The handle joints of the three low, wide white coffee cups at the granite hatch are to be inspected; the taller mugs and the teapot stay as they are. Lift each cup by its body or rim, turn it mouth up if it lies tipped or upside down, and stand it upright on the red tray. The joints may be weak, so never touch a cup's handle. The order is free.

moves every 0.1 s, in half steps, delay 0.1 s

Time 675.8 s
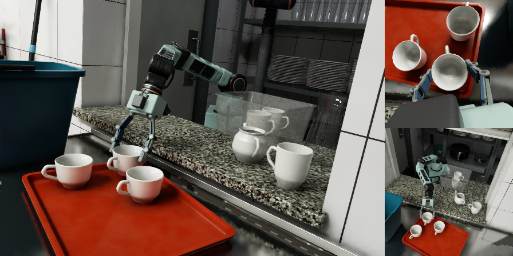C515 R462586472478589459412500547094e485517588

R502514498
R502512500
R502512500502500500500
hold
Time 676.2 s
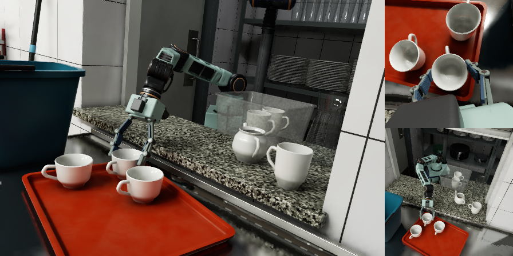C515 R461588472478588458412501547094e483520588

hold
R500510500
R500508500
hold
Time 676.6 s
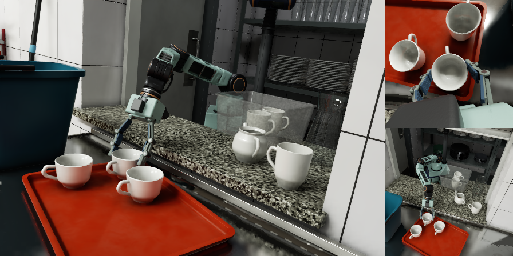C515 R461588472478588458412501547094e483520588

R500506500502500500524
R502502500
R502494500
R504476504
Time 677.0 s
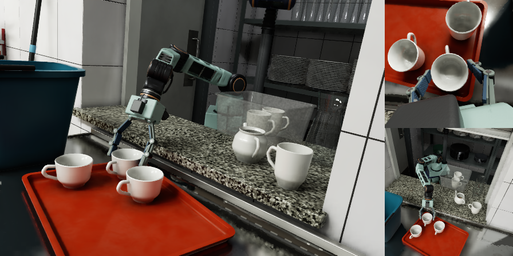C515 R461588472478588459412500547111e484520588

R506464508
R507444512
R509424519
R511406521
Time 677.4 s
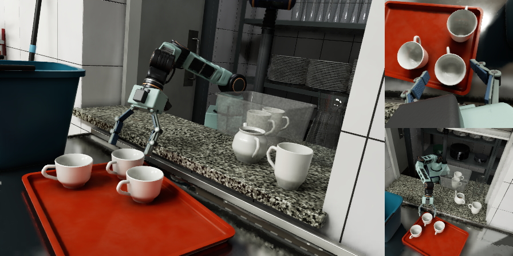C515 R463579474478588459412500547118e484515590

R513400521
R511408519
R509420515
R505442510
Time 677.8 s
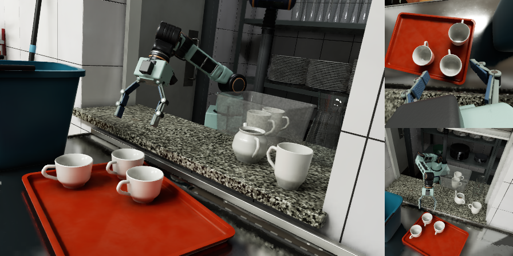C515 R465558478478588459412500547118e486505594

R504464506
R502484502
hold
hold
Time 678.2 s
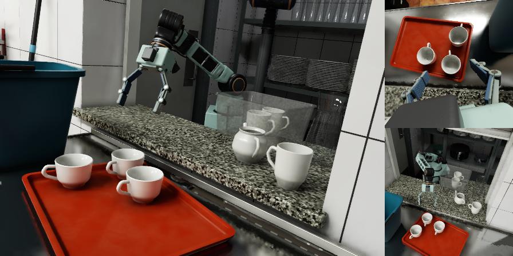C515 R466551480478588459412500547118e488501595

hold
hold
hold
hold
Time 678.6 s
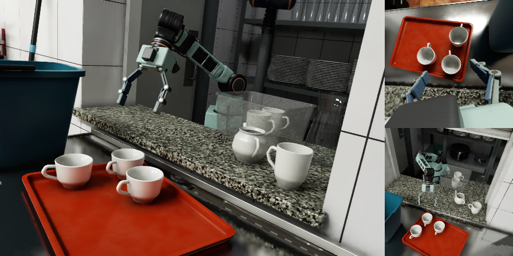C515 R466551480478588459412500547118e488501595

hold
hold
hold
hold
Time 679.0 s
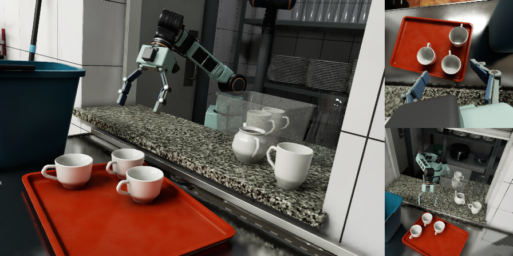C515 R466551480478588459412500547118e488501595

hold
hold
hold
hold
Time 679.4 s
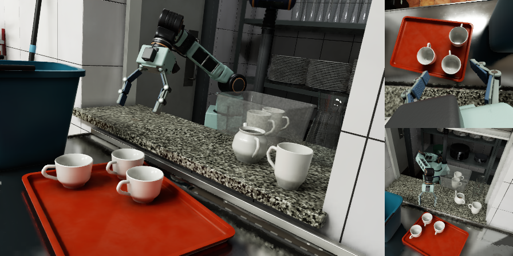C515 R466551480478588459412500547118e488501595

hold
hold
hold
hold
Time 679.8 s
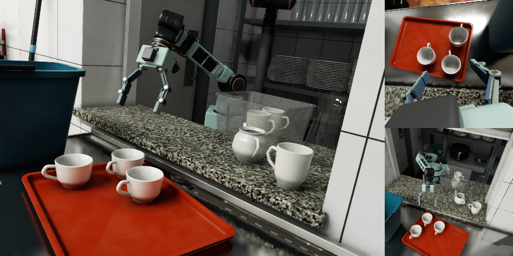C515 R466551480478588459412500547118e488501595

done
